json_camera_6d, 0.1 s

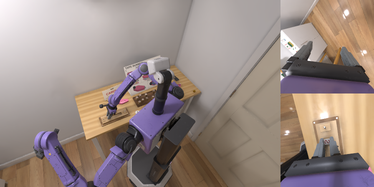R -273 198 1256, -34 72 61, -45 -69 57, 19. L -525 346 807, -44 62 65, 85 53 7, 94. Base. Camera 1142, 4 -65 -76
{"right": {"position": [-0.273, 0.198, 1.256], "rotation": [-0.827, 0.079, -0.556, -0.447, -0.691, 0.567], "gripper": 0.019}, "left": {"position": [-0.525, 0.346, 0.807], "rotation": [0.302, -0.581, 0.756, 0.848, 0.527, 0.066], "gripper": 0.094}, "base": [0.000, 0.000, 0.000]}

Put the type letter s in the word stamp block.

{"right": {"position": [-0.274, 0.200, 1.258], "rotation": [-0.827, 0.078, -0.556, -0.447, -0.691, 0.568], "gripper": 0.000}, "left": {"position": [-0.525, 0.345, 0.807], "rotation": [0.302, -0.581, 0.756, 0.847, 0.527, 0.066], "gripper": 0.094}, "base": [0.000, 0.000, -0.001]}
